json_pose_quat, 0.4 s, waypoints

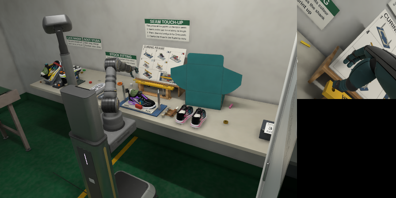R 637 219 164, 38 0 -93, 93 0 38, 46, tips 13 11 104, 17 69 106, 3 69 105. Base. Camera -826 -891 922, 73 49 -48, 53 -85 -7
{"arm": {"position": [0.637, 0.219, 0.164], "rotation": [0.135, 0.694, 0.694, 0.135], "gripper": 0.046, "thumb": [0.013, 0.011, 0.104], "index": [0.017, 0.069, 0.106], "middle": [0.003, 0.069, 0.105]}, "base": [0.000, 0.000, 0.000]}

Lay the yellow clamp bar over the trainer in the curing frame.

{"arm": {"position": [0.637, 0.218, 0.164], "thumb": [0.013, 0.010, 0.104], "middle": [0.003, 0.068, 0.105]}, "base": [-0.013, -0.108, 0.000]}
